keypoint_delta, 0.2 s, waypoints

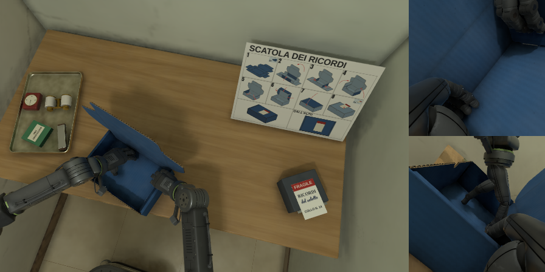R -157 956 158, -18 97 13, -81 -22 54, 20, tips 12 24 104, 18 57 105, 3 57 104, -10 58 102, -23 57 91. L -294 975 234, 1 100 1, -73 2 -69, 70, tips 13 2 105, 18 -81 105, 3 -80 105, -11 -81 102, -23 -82 89. Base. Camera 1769, -1 94 33, 100 1 0

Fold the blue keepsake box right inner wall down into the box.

R493505505506497495529508480t503524491i500486496m500494499r500497499l500499500 L497503498500501498506499505t501499500i500500500m501500500r500500500l500500500
